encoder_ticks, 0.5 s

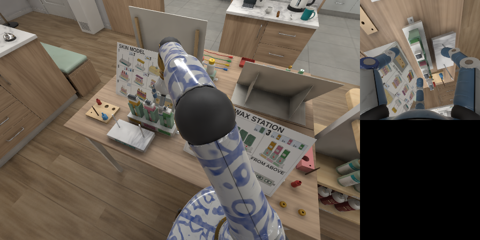R joints -68 38 -33 76 30 70 -102, 406 434 207, -6 14 -99, -68 72 14, 96, tips 0 -56 147, 49 29 146, -49 28 147. Torso joints 578. Base. Camera 7 181 732, 53 24 -81, 41 -91 0
1270,2481,1670,2915,2388,2844,891,96,0,-56,147,49,29,146,-49,28,147,578,0,0,2048

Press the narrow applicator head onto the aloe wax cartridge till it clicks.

1084,2301,1633,3127,2229,2802,1037,96,0,-56,146,49,29,146,-49,28,146,578,0,0,2048
